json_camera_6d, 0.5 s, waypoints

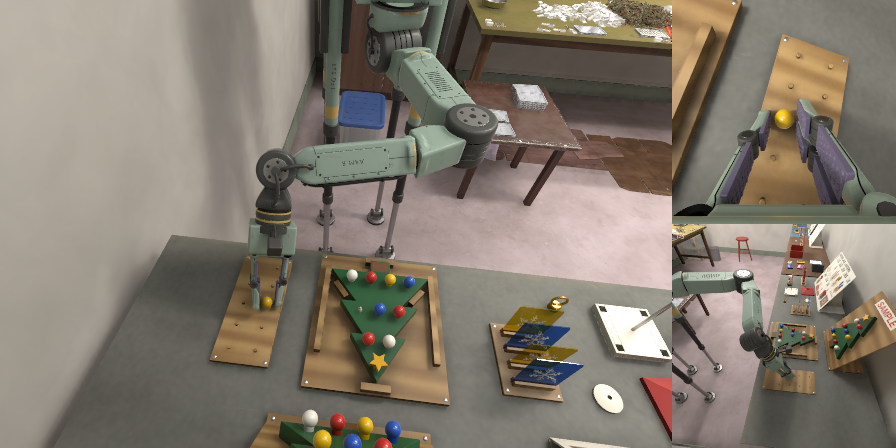R -132 139 672, -12 96 25, -97 -5 -25, 28. Camera 1392, 4 -67 -74
{"arm": {"position": [-0.132, 0.139, 0.672], "rotation": [0.226, 0.270, -0.936, -0.967, -0.053, -0.249], "gripper": 0.028}}

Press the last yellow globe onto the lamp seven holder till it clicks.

{"arm": {"position": [-0.132, 0.139, 0.672], "rotation": [0.226, 0.271, -0.936, -0.967, -0.053, -0.249], "gripper": 0.000}}
